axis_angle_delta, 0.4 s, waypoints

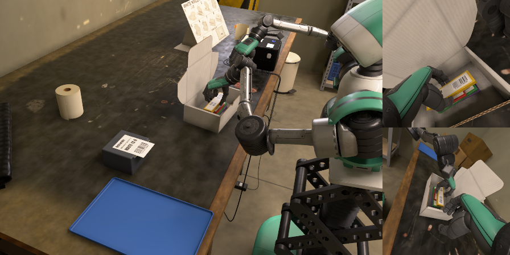R 473 -295 149, 5 11 -99, 46 88 12, 33, tips 15 23 125, 21 71 125, 4 71 125, -13 72 121, -27 73 109. L 534 -134 64, 0 0 -100, -99 12 0, 31, tips 15 -24 124, 24 -70 125, 6 -70 125, -10 -43 56, -22 -42 51. Base. Camera 259 981 748, 26 -77 -59, -93 -35 5

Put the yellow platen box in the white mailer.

right position: 0.0 0.0 0.0; gripper: 3.3; thumb: 0.0 0.0 0.0; middle: 0.0 0.1 0.0; little: 0.0 -0.1 0.0
left position: 0.0 0.0 -0.6; rotation: -0.72 0.03 0.70 0.2; gripper: 1.6; thumb: 0.2 -2.1 -0.6; index: -0.2 1.1 -0.3; middle: 0.0 1.1 -0.4; ring: 0.0 0.0 0.0; little: 0.1 0.0 0.0
base: 0.0 0.0 0.0
